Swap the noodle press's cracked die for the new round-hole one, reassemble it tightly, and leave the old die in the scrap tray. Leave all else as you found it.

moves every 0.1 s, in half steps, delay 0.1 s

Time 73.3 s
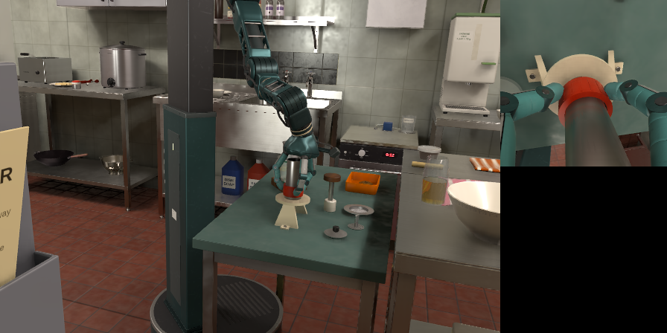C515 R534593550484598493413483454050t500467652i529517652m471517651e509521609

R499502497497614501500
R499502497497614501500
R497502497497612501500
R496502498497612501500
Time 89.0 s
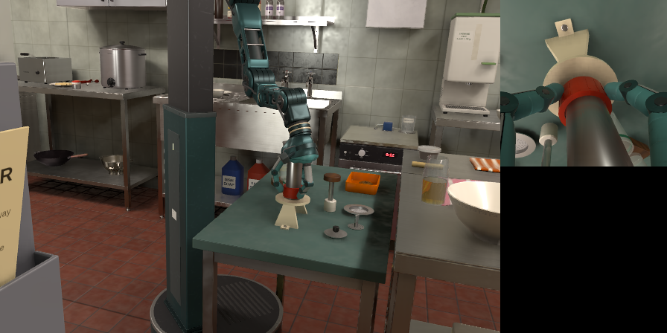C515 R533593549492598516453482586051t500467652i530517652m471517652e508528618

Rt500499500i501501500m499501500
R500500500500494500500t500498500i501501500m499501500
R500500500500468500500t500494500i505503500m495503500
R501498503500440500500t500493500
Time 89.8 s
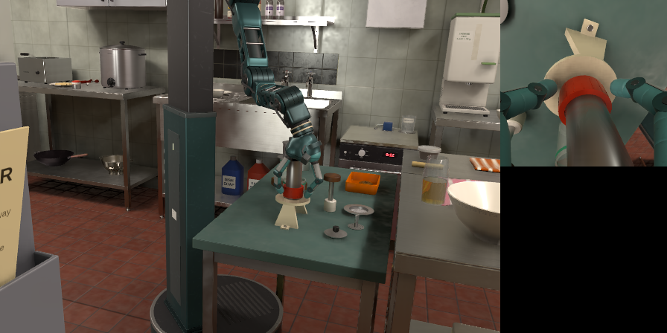C515 R534593550484598507410482540066t500459652i536521652m465520652e508527615

R499498502500438500500t500505500i496498500m504498500
R501500503501452498500t500505500
R500500500501472498500t500505500i496498500m504498500
R499498497500492500500t500505500i496498500m504498500
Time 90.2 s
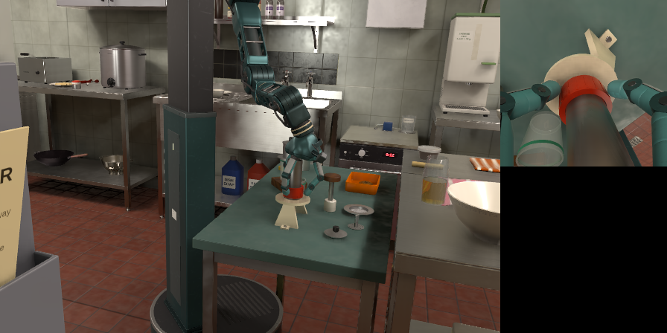C515 R534593550483599502402483508058t500463652i533519652m468519652e508525613

R500500500500506500500t500505500i496498500m504498500
R500500500500518500500t500499500i496498500m504498500
R498500499500546500500t500506498i493496498m507496498
R498500499502574501500t500520493i476486490m523486490
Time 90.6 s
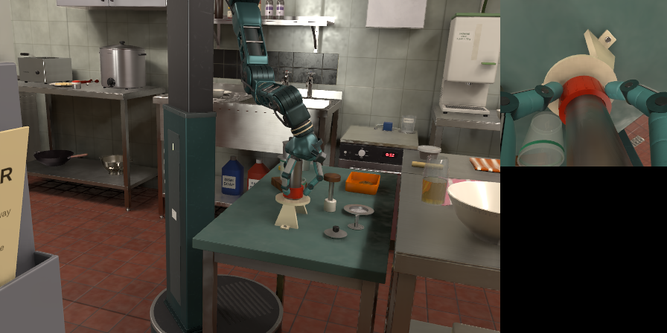C515 R534593550483599503403483515053t500465653i530517653m470517653e508525613

R501500498500586500500t500533485i464479478m537479477
R498500499499588502500t500535482i459476472m541476472
R498500499497582501500t500534483
R498498499500570500500i460477473
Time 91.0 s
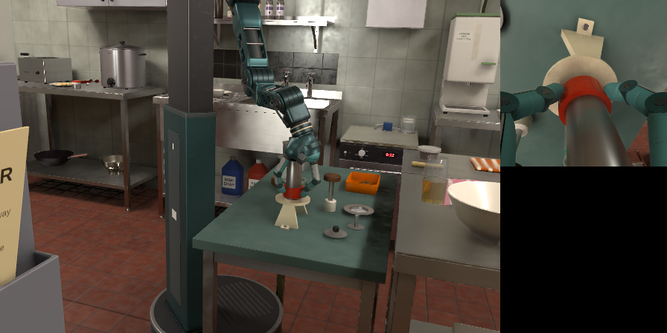C515 R533593549488599513430483569048t500468652i528516652m472516652e508528617

R500498500500556500500m540477473
R500498500499546502500i461477474
R500498500499532502500
hold
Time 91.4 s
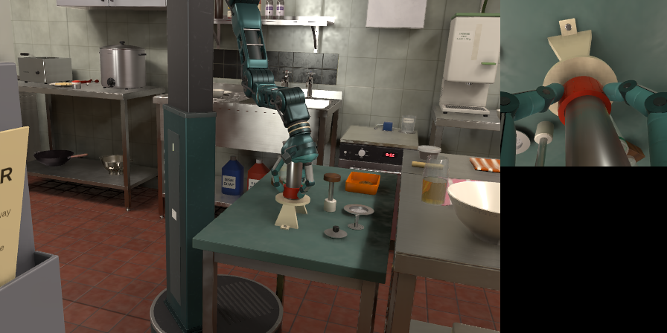C515 R533593549492599515448483584048t500468652i528516651m472516652e508528618

hold
R502498501501514503500t500526489i469482483m532481482
R502498501501512503500t500509497i489493496m512493496
Rt500499500i500500501m500500501
R502498501501512503500t500499500i501501500m499500500
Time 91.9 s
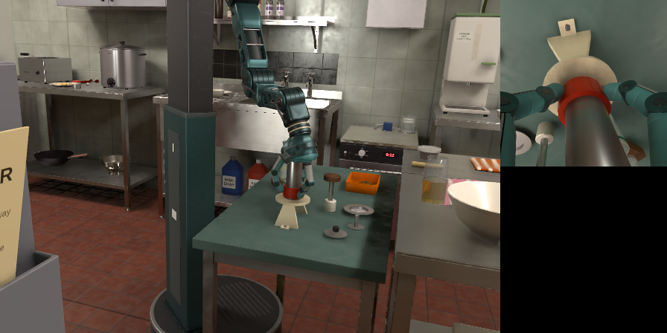C515 R533593549492599515448483584050t500467652i528516652m471517653e508528618

Rt500499500i501501500m499500500
R502496501t500501500i499500499m501499499
R501480503500502500500t500498499i501501499m499501499
R499456502500498500500t500496500i502501499m498501499
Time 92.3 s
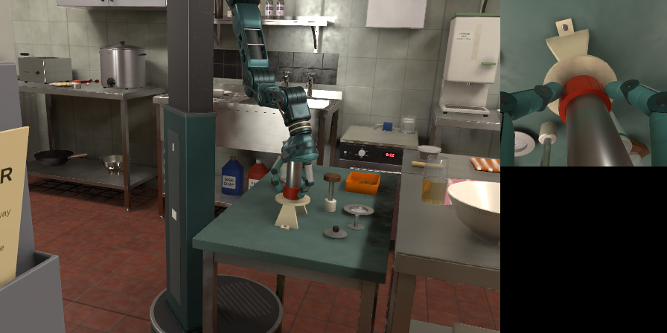C515 R533592549492598516452482586054t500465652i531518652m469518653e508528618

R500428500500496500500
R500410500500494500500t500498500i502501500m497502500
R500406500500490500500t500499500i502501501m498501500
R499414502500488500500
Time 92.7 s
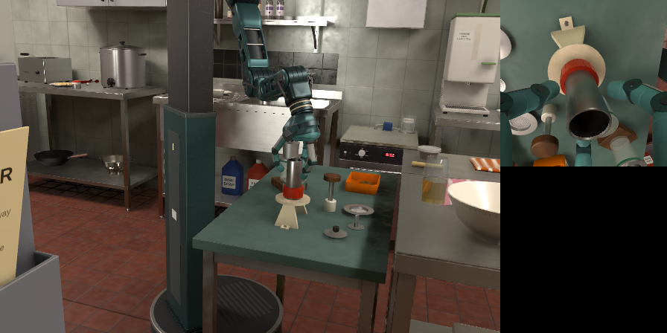C515 R534574550492599514448484584060t500462652i533519652m466519652e508528617

R508434508495488498500t500499501
R516456514487488494500
R523478521480488491500
R526490525474486489500
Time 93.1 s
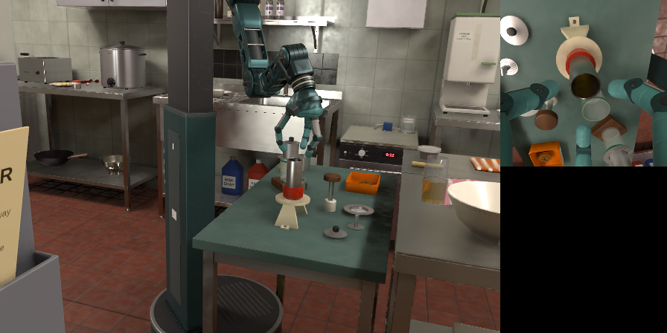C515 R536564551494600507441491580062t500461653i534520652m466520652e509528618

R528498526472486485500
R530502526472484485500
R541506531477480488500
R554510537483476490500
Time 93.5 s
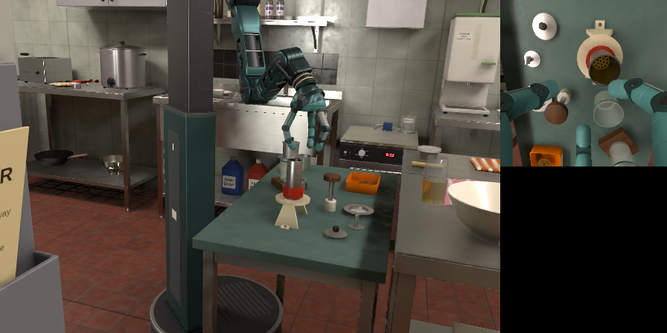C515 R544564557505599485431515571062t500461653i534520652m466520652e505537634

R566518544486470492500
R570528549489468495500
R566544544496470498500
R556558538502474501500
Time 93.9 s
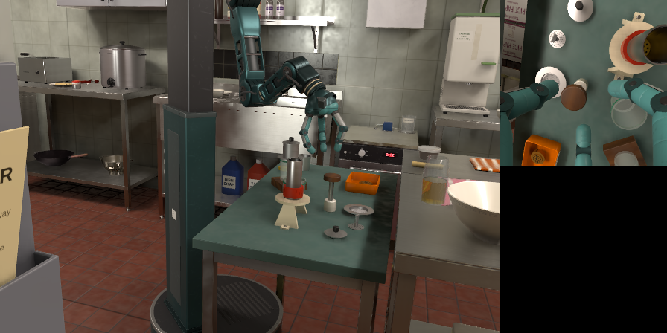C515 R557568565512597479419522555062t500461653i534520652m466520652e505539641

R534558522502482501500
R514550508501490498500
R503528503
hold
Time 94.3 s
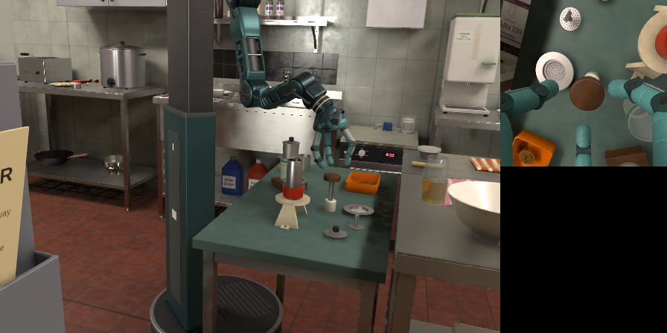C515 R563580570514597481413522545062t500461653i534520652m466520652e505540644

hold
hold
R501522498505500504500
R503542497509500509500t500503500i498499500m502499500
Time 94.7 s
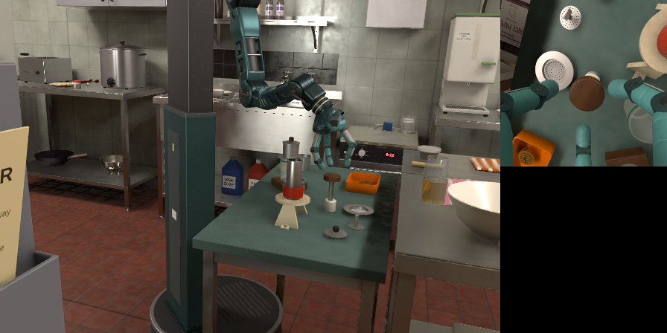C515 R563581570514598482413520545062t500461653i534520652m466520652e505539643

R503546497508500508500t500505500i496498500m504498500
R501536498t500505500
R499520502t500505500i496498500m504498500
R499506502t500505500i496498500m504498500
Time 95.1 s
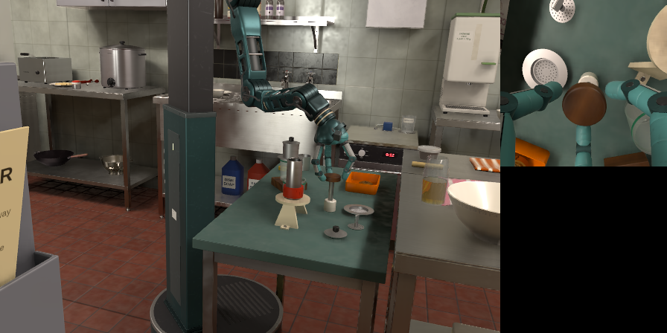C515 R563589569510598486413516546054t500465653i531518652m469518652e507539641

Rt500505500i496498500
Rt500505500i496498500m504498500
Rt500501500i496498500m504498500
Rt500504499i495497499m505497499
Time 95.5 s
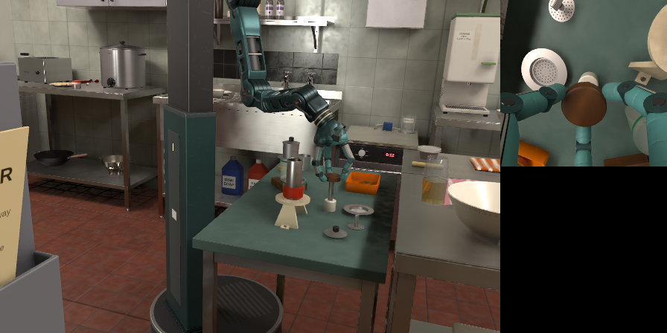C515 R563589570510598486413516546046t500470653i527516653m472516653e507539642

Rt500512495i486492494m514492494
Rt500520492i478487489m522487489
R500496500t500520491i476486488m524486488
R500480500
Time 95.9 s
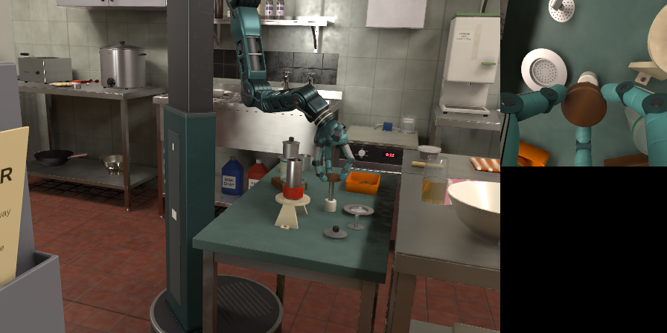C515 R563589570510598486413516546043t500471652i526515652m473515652e507539642

R498458499t500519492
R493432495500502500500
R488412493500504500500
R480402487500506500500
